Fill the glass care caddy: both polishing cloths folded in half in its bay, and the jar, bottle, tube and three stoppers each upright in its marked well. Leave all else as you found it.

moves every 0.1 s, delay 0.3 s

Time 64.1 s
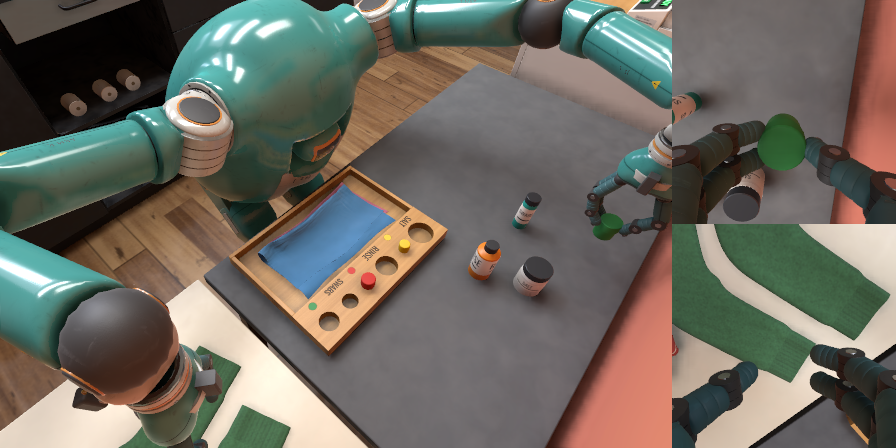C551 R463626281500600500484500599039t500472645i512527646m488527646e400580318 L617629358500600500573500432026t500522645i512478647m488479646e593579429

L451500486i500522492e491491491
L451500486
L451500486
L451500486
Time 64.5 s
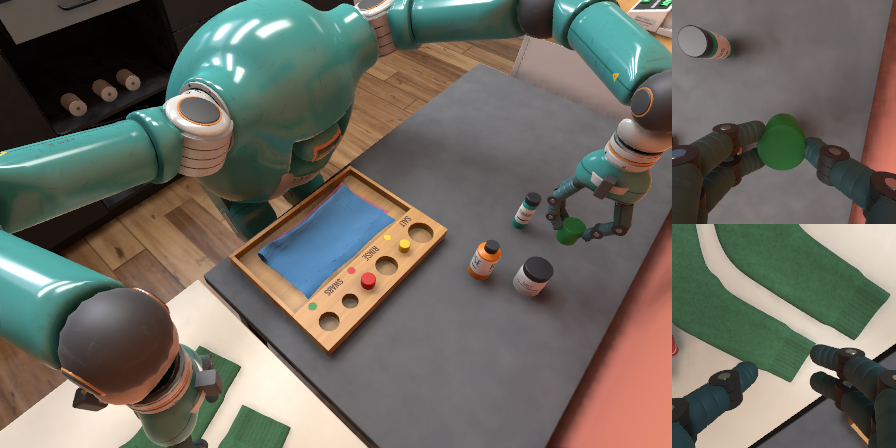C551 R463626281500600500484500599039t500472645i512527646m488527646e400580318 L595627352500600500573499432025t500522645i512479647m488480646e590574426

L451500486
L451500486
L451500486499500500500
L451500487
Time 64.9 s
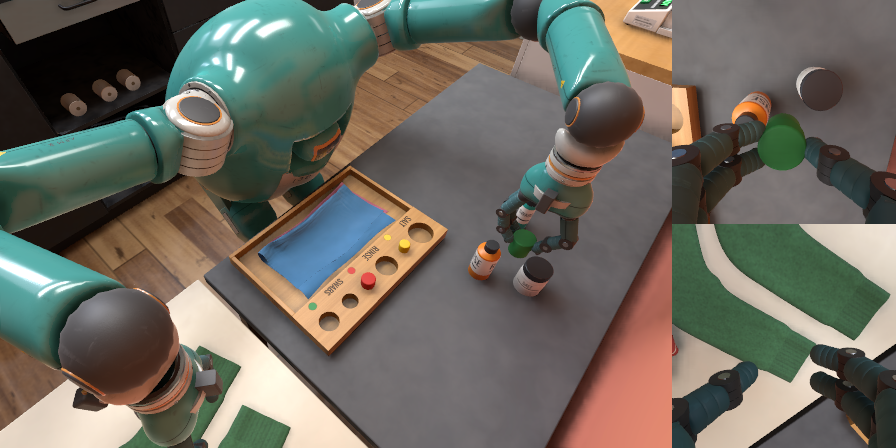C551 R463626281500600500484500599039t500472645i512527646m488527646e400580318 L573627345500600500573500432025t500522645i512479647m488480646e584572419

L450500486
L451500486
L452500486
L451500486e468496481
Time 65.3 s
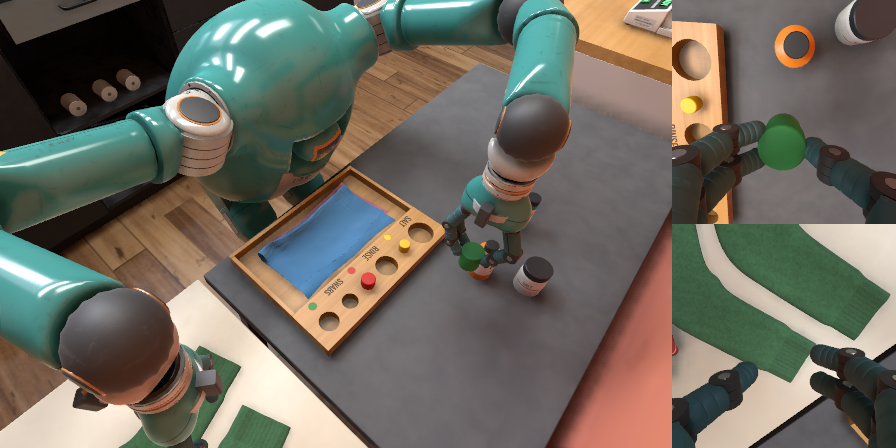C551 R463626281500600500484500599039t500472645i512527646m488527646e400580318 L551628339501600499573499432025t500522645i512479647m488480646e574571410

L451500486
L451500487
L452501487499500501500
L454503487
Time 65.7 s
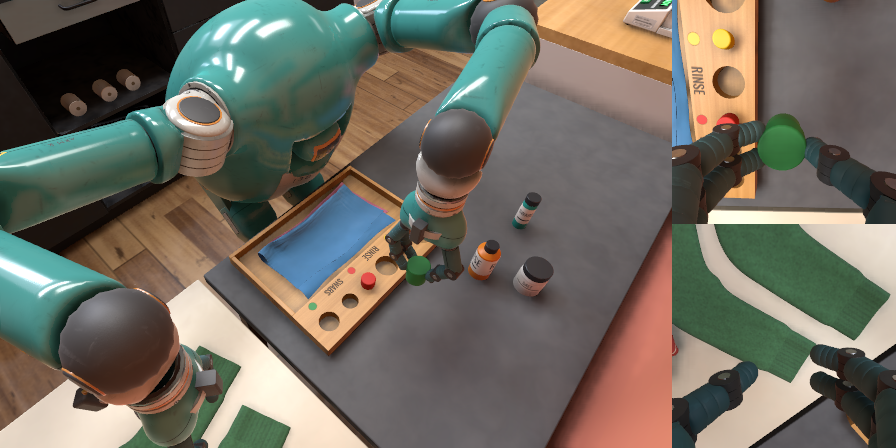C551 R463626281500600500484500599039t500472645i512527646m488527646e400580318 L529627332501600499573499432025t500522645i512479647m488480646e560570401

L458509488
L465516490
L475523493
L486527496
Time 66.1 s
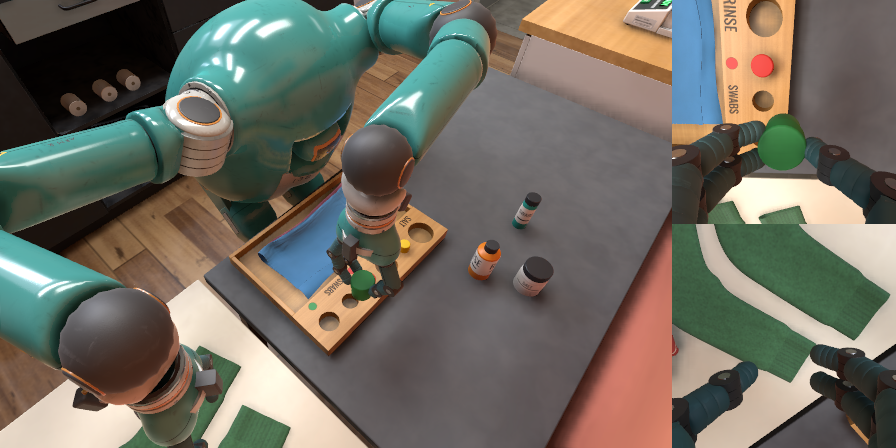C551 R463626281500600500484500599039t500472645i512527646m488527646e400580318 L509629326500600499573499432025t500522645i512479647m488480646e544573393

L494525498
L498519499
L500510500
hold
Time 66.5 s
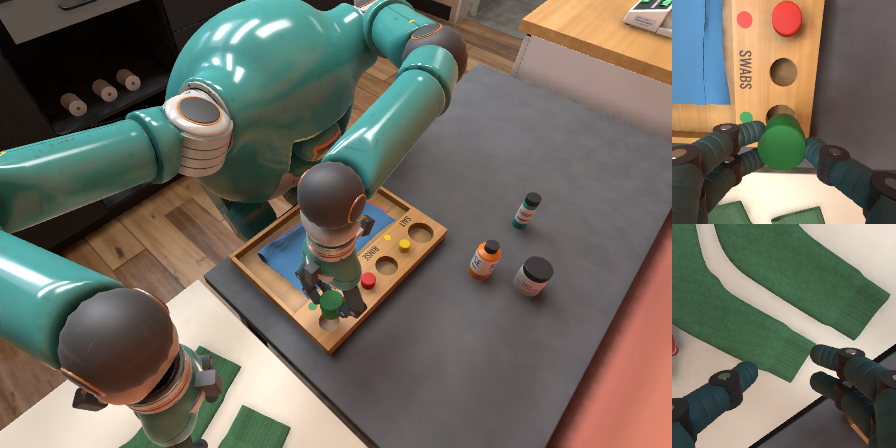C551 R463626281500600500484500599039t500472645i512527646m488527646e400580318 L502640324500600498573499432025t500522645i512479647m488480646e538579390

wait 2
L500500500
L500502500501500500500
L500506499503500501500
L499509499503500502500
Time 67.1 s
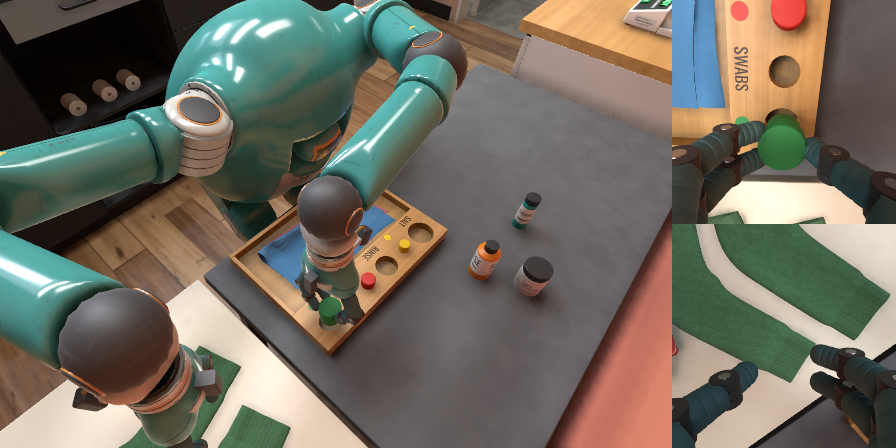C551 R463626281500600500484500599039t500472645i512527646m488527646e400580318 L502643324500600498573499432025t500522645i512479647m488480646e539580390

L499510500
L500510500
L500510500
L500509500
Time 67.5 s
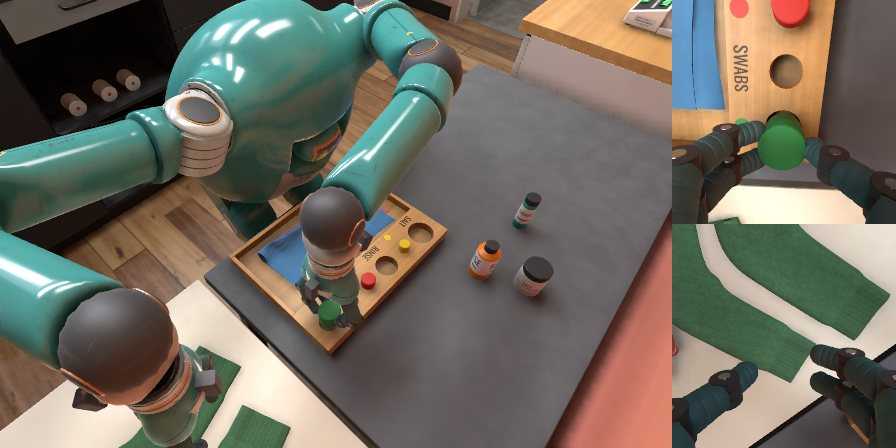C551 R463626281500600500484500599039t500472645i512527646m488527646e400580318 L501646324498600501573502432025t500522645i512479647m488480646e538583389

L500509500
L500507500
hold
hold
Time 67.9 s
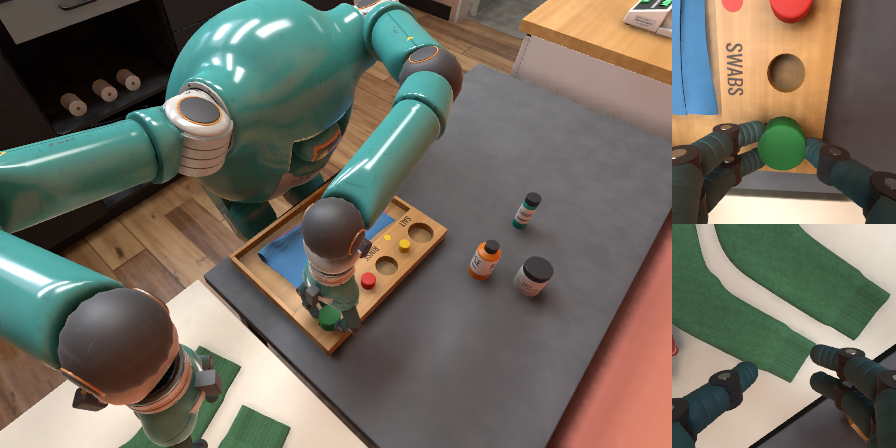C551 R463626281500600500484500599039t500472645i512527646m488527646e400580318 L501650324498600501573502432025t500522645i512479647m488480646e538585388

Lt500481493i500517494m500515495
Lt500493498i500506498m500505498
L500500500t500501500i500499500m500499500
Lt500502500i500498500m500498500
Lt500503500i500497500m500497500
Lt500504500i500496500m500496500
Lt500510500i500490500m500489500
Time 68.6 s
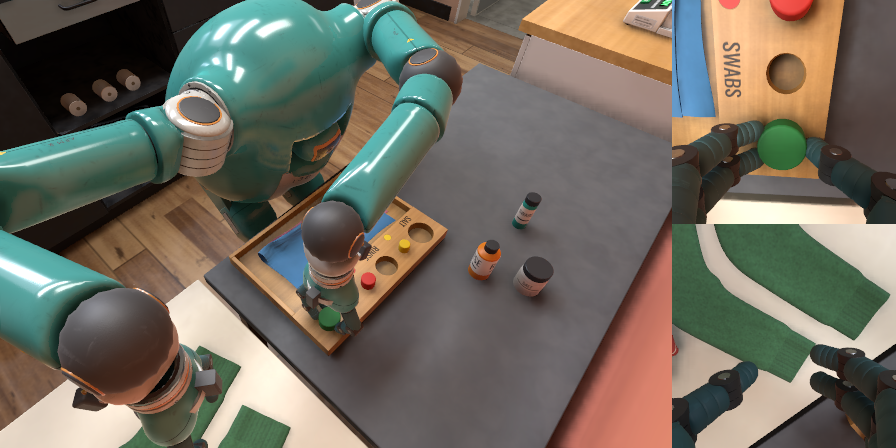C551 R463626281500600500484500599039t500472645i512527646m488527646e400580318 L501651324498600501573502432030t500524645i512477647m488478647e538586388

Lt500508500i500492500m500491500
Lm500494500
hold
hold
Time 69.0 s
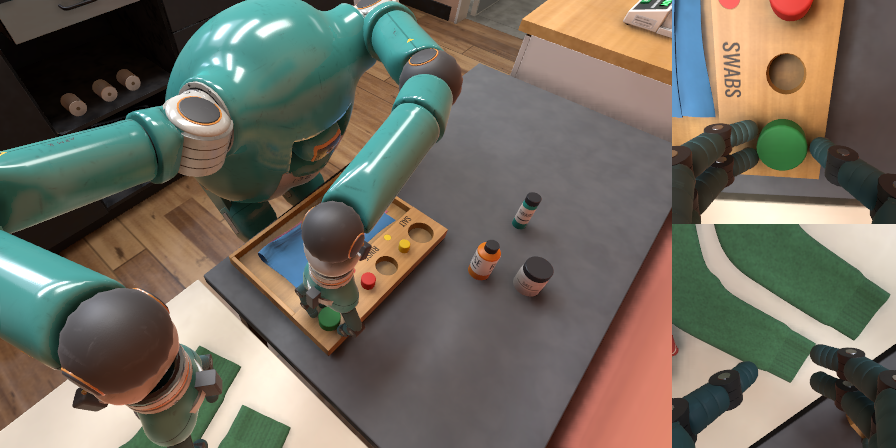C551 R463626281500600500484500599039t500472645i512527646m488527646e400580318 L501651324498600501573502432046t500532645i512469647m488469647e538586388

hold
L500491500
L502481501
L510472506
L520468512
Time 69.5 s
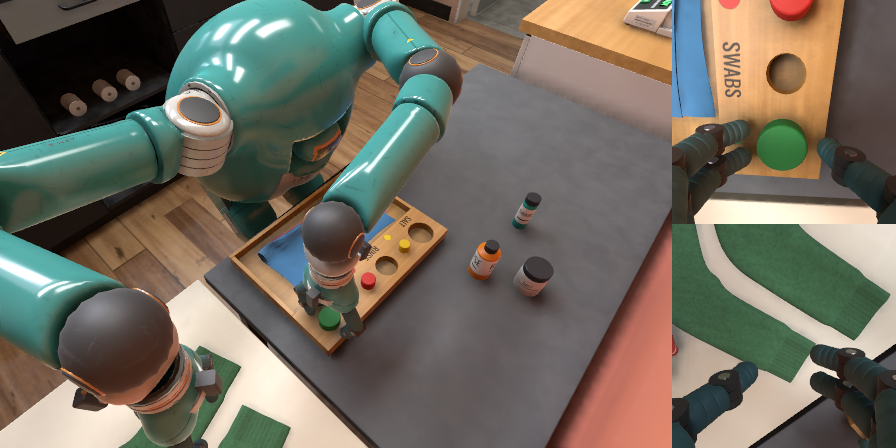C551 R463626281500600500484500599039t500472645i512527646m488527646e400580318 L501650324498600501573502432049t500534645i512467647m488468647e538585388

L532474518
L541484523
L544492525
L545496526
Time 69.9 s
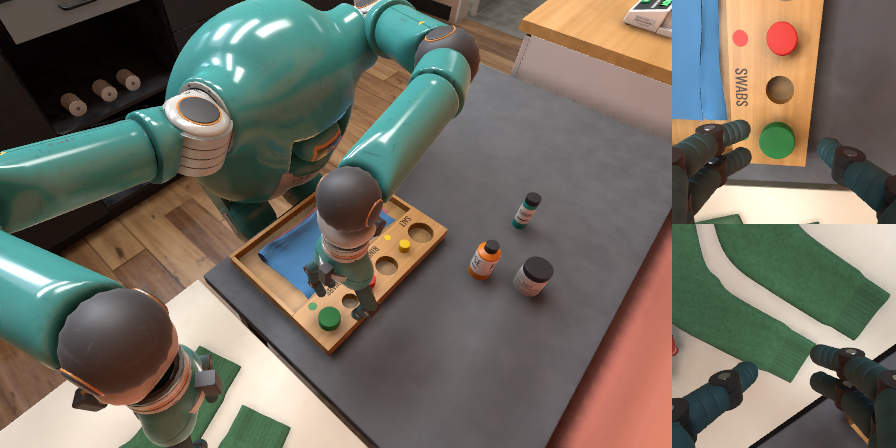C551 R463626281500600500484500599039t500472645i512527646m488527646e400580318 L510638329498600501573502432049t500534645i512467647m488468647e548576393

L545497526501500499500
L546497526e537492530
L546497526500500499500e535493532
L546497526e534496534
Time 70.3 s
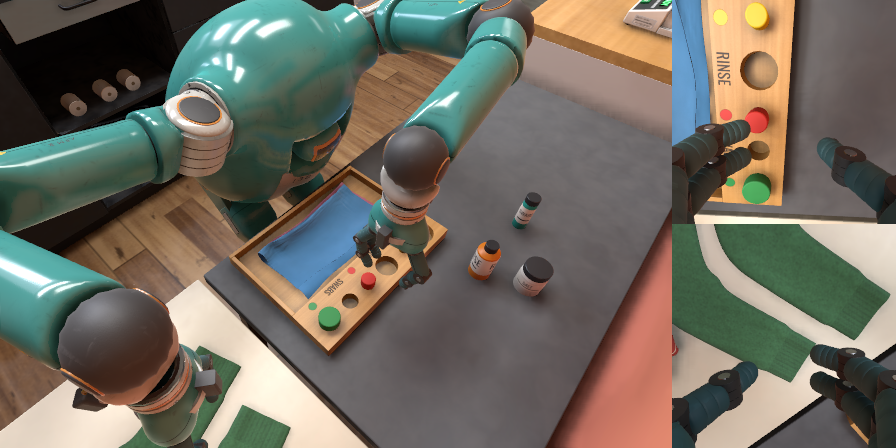C551 R463626281500600500484500599039t500472645i512527646m488527646e400580318 L529635341498600501573502432049t500534645i512467647m488468647e568572404

L546497526e530498533
L545497526e527498534
L545498526
L546497526
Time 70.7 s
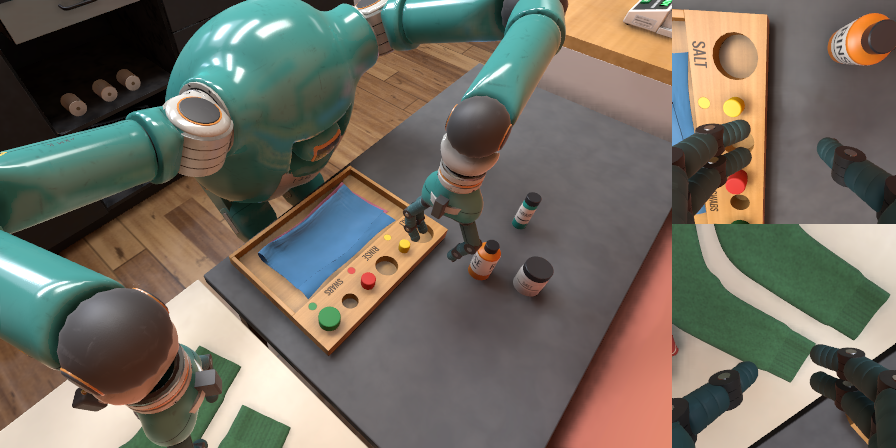C551 R463626281500600500484500599039t500472645i512527646m488527646e400580318 L550634353499600500573501432049t500534645i512467647m488468647e583570419

L546497526500500499500
L546497526
L545497526
L544497525
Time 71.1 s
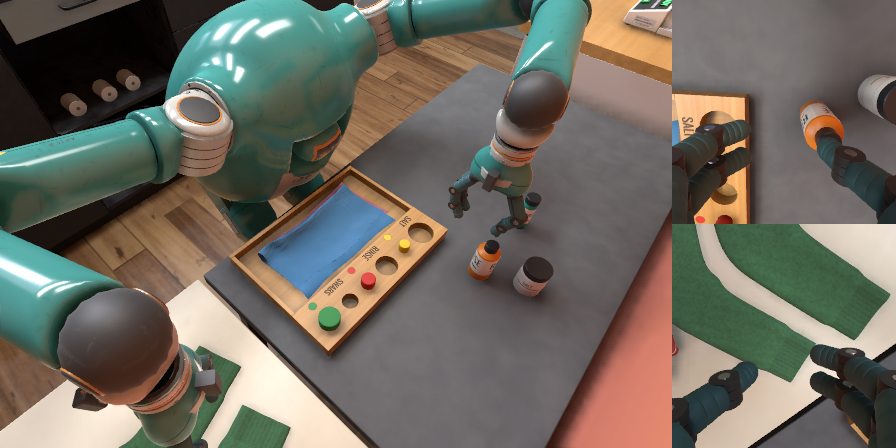C551 R463626281500600500484500599039t500472645i512527646m488527646e400580318 L570632365499600500573501432049t500534645i512467647m488468647e593571435

L542499524
L538502521e507503526
L527506515e504502518
L516508509500500499500
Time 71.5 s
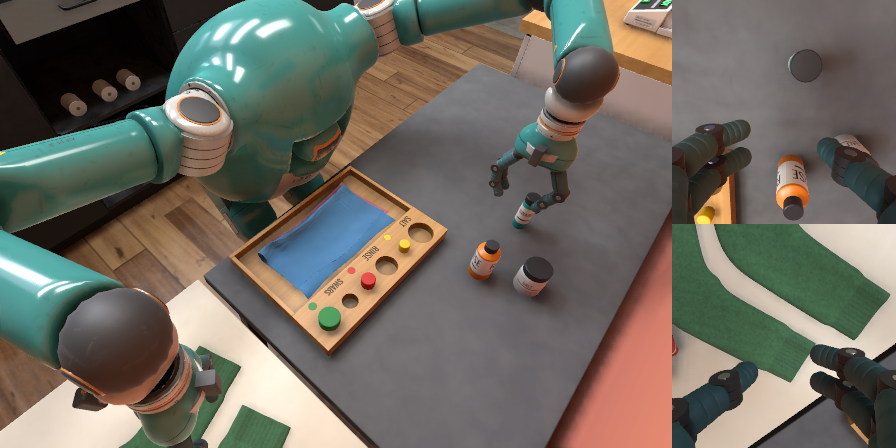C551 R463626281500600500484500599039t500472645i512527646m488527646e400580318 L590632376499600500573501432049t500534645i512467647m488468647e599573450

L507506504
hold
hold
hold
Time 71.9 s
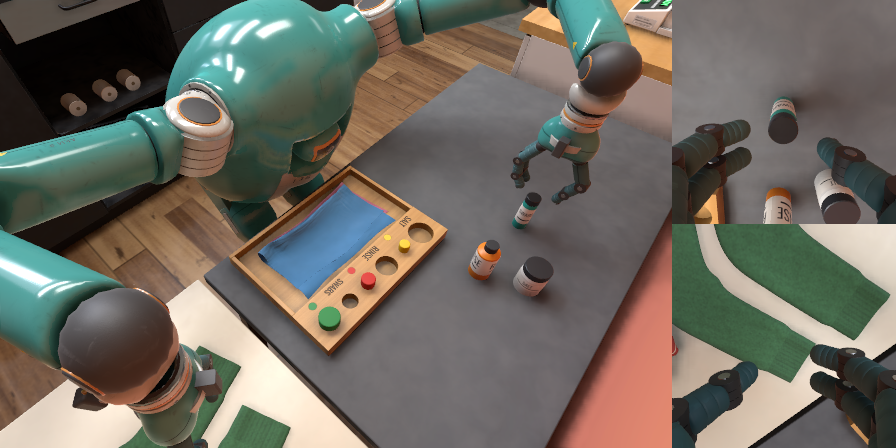C551 R463626281500600500484500599039t500472645i512527646m488527646e400580318 L598634381500600500573500432049t500534645i512467647m488468647e600574455

hold
L500507499t500496500i500505500m500504500
L500514499m500505500
L501519500t500495500i500506500m500505500
L501520500t500495500i500506500m500505500
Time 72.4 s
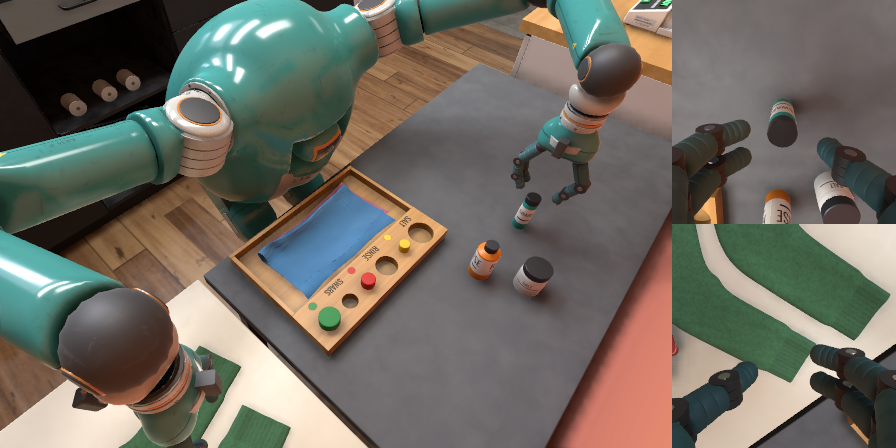C551 R463626281500600500484500599039t500472645i512527646m488527646e400580318 L598635381500600500573500432048t500533645i512468647m488468647e600575455

L500518500t500495500i500506500m500505500
L500514500t500495500i500506500m500505500
L500509500t500496500i500506500m500505500
Lt500496500i500506500m500505500
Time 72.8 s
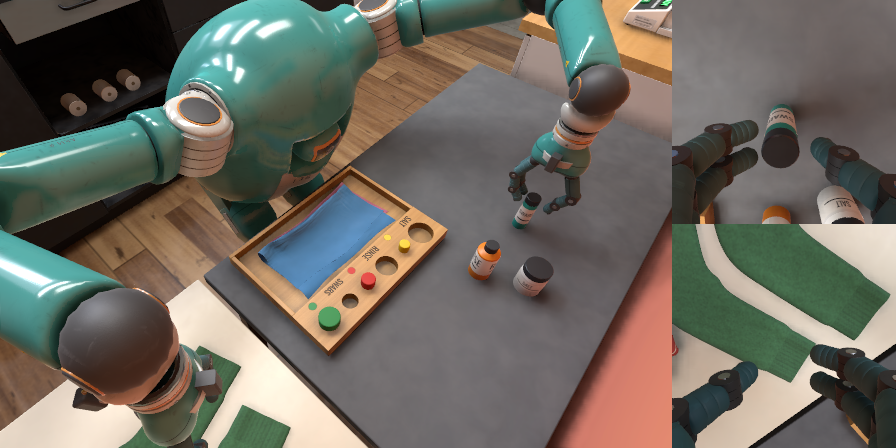C551 R463626281500600500484500599039t500472645i512527646m488527646e400580318 L598644381500600500573500432035t500527645i512475647m488474647e601578455

Lt500496500i500506500m500505500
Lt500496500i500506500m500505500
Lt500496500i500506500m500505500
Lt500498501i500503500m500505500
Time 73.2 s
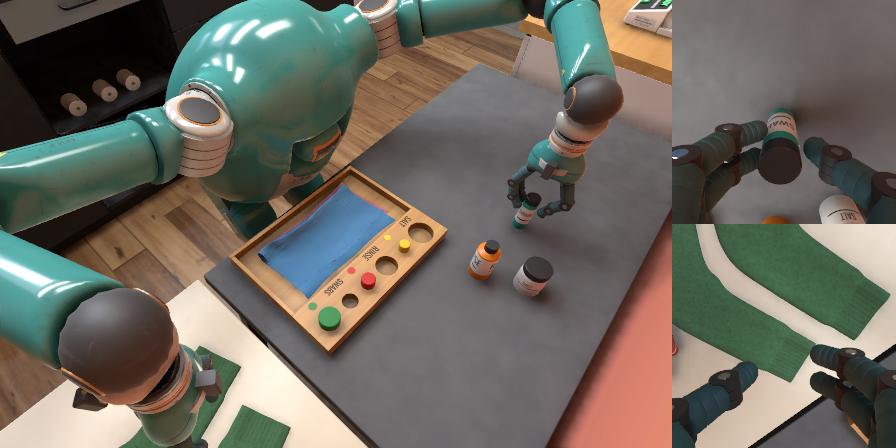C551 R463626281500600500484500599039t500472645i512527646m488527646e400580318 L598646381500600500573500432024t500522645i512481647m488480647e602579455

Lt500501500i500501499m500505500
Lt500494498i500506498m500504499
L500499500t500484494i500513495m500510496
L500492500t500479491i500516494m500513494
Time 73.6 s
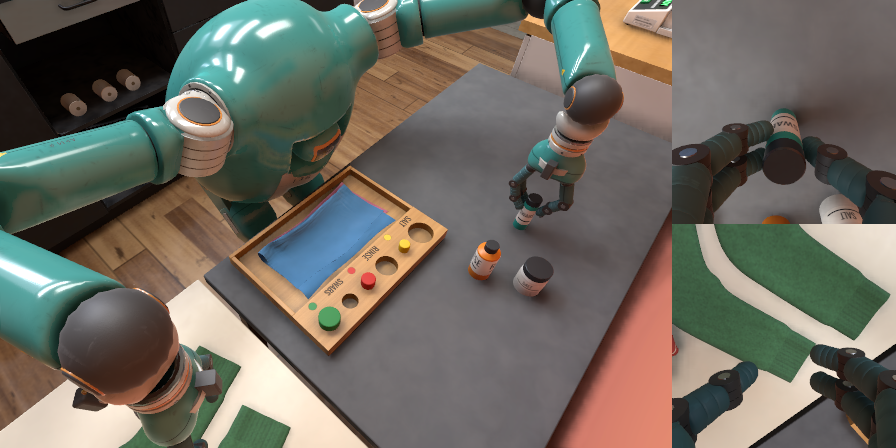C551 R463626281500600500484500599039t500472645i512527646m488527646e400580318 L598646381500600500573500432020t500521646i512484647m488484647e602579455

L500482500
L498470499i500516494m500514494
L495461497e494483500
L485460492e491479494
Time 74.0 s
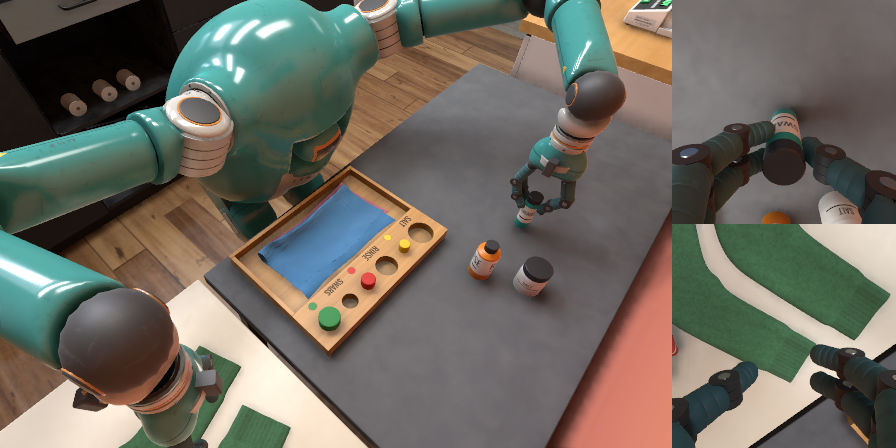C551 R463626281500600500484500599039t500472645i512527646m488527646e400580318 L598642381500600500573500432016t500519645i512486647m488485647e601578455

L475465487e490482486
L466477482
L459488479500500500500
L455495477
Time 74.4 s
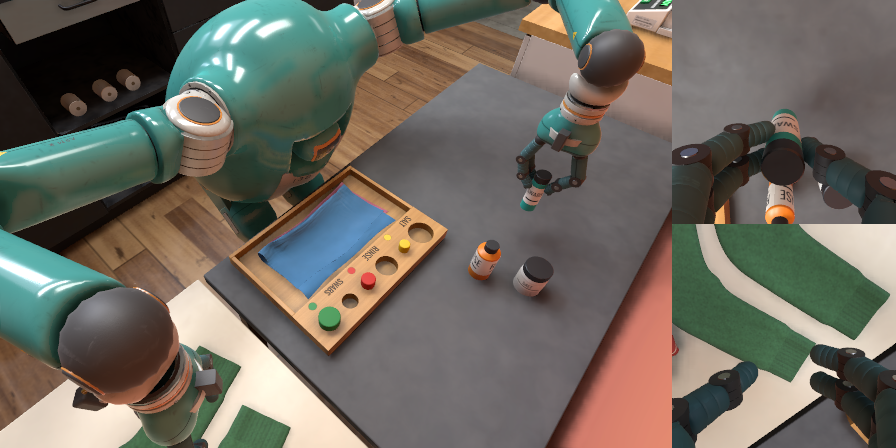C551 R463626281500600500484500599039t500472645i512527646m488527646e400580318 L591625378500600500573500432016t500519645i512486647m488485646e598570452

L454499476
L454501476
L454500476e480492469
L455500477
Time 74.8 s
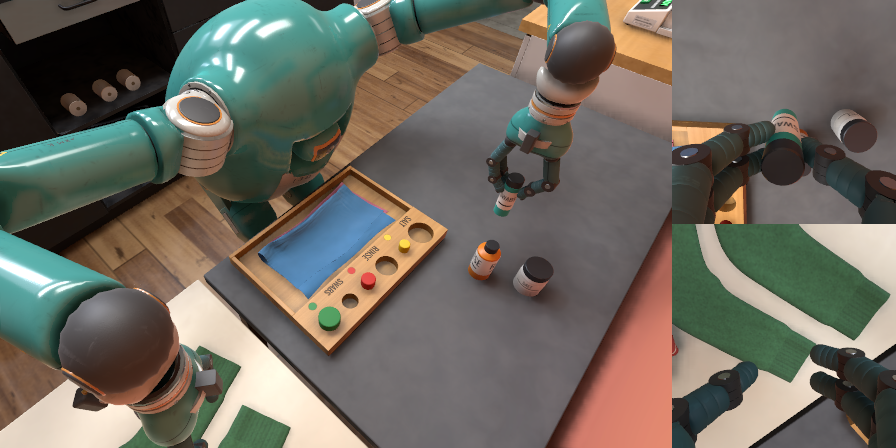C551 R463626281500600500484500599039t500472645i512527646m488527646e400580318 L573622367500600500573500432016t500519645i512486647m488485646e593567439

L455500477
L455500477
L454500476
L454500476499501500500
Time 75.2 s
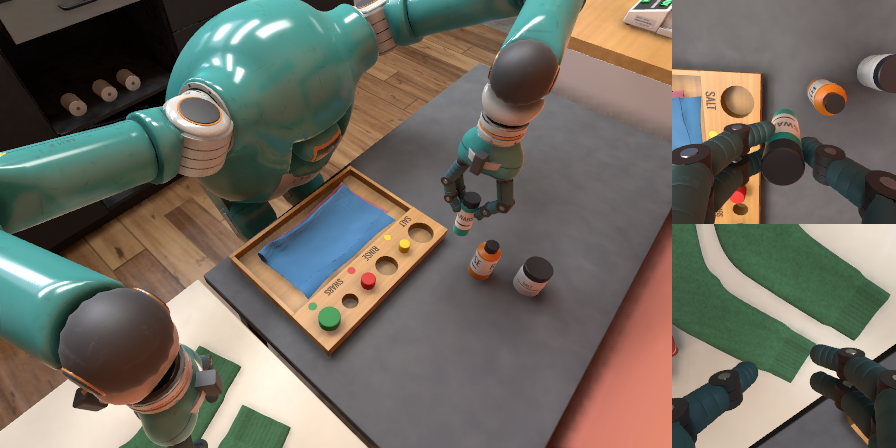C551 R463626281500600500484500599039t500472645i512527646m488527646e400580318 L553622357501600500573500432016t500519645i512486647m488485646e583564424

L455500477
L455501477
L457502477
L460507479
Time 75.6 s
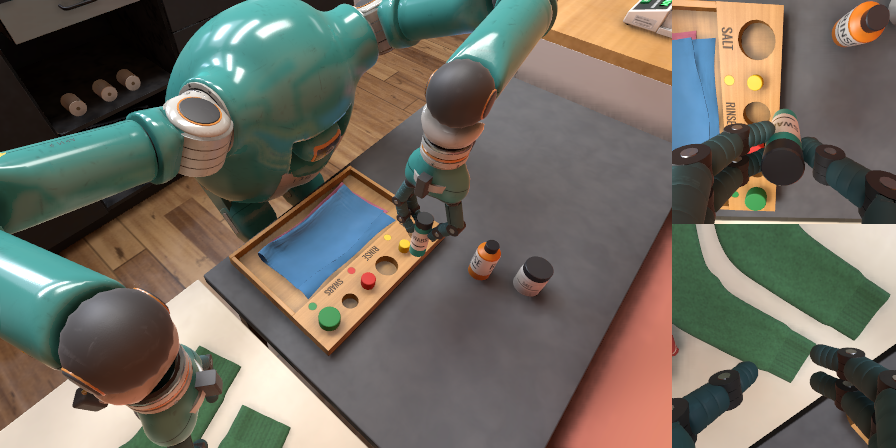C551 R463626281500600500484500599039t500472645i512527646m488527646e400580318 L532622346501600500572499431016t500519645i512486647m488485646e569564410

L465512482
L473520487
L483525491
L492524495
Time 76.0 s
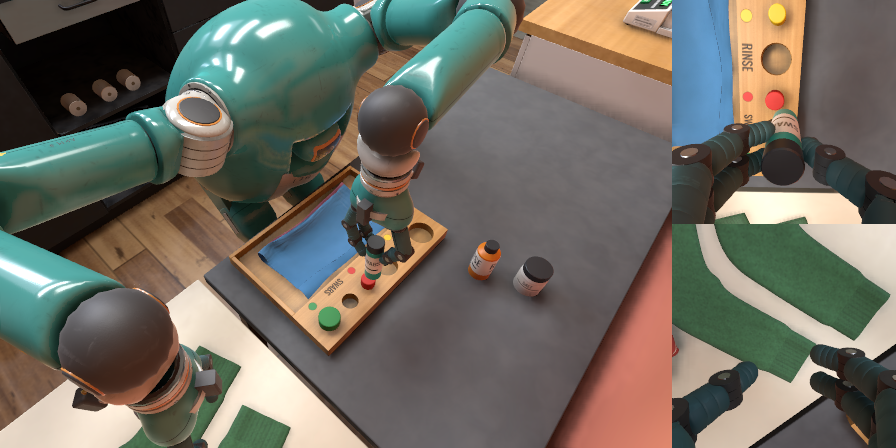C551 R463626281500600500484500599039t500472645i512527646m488527646e400580318 L515625336501600500572499431016t500519645i512486647m488485646e554567399

L498519499
L500511500
hold
hold
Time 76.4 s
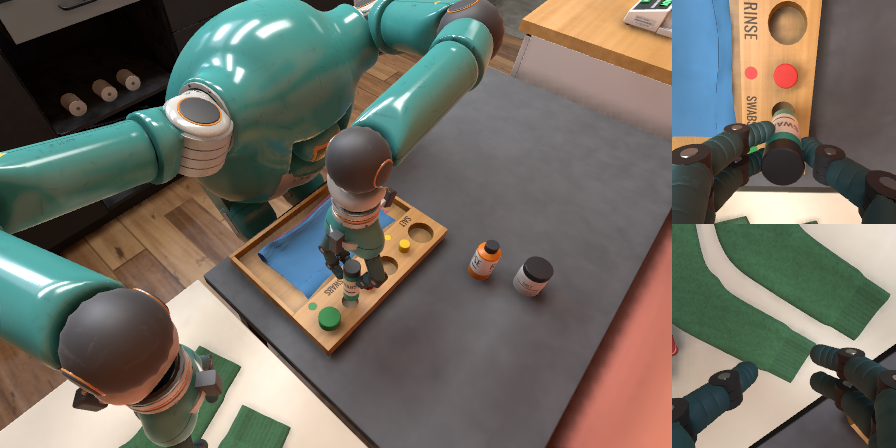C551 R463626281500600500484500599039t500472645i512527646m488527646e400580318 L510635334501600499572499431016t500519645i512486647m488485646e551572396

L501504500501500501500
L501508500502500502500
L501509500e500502499
L500509500
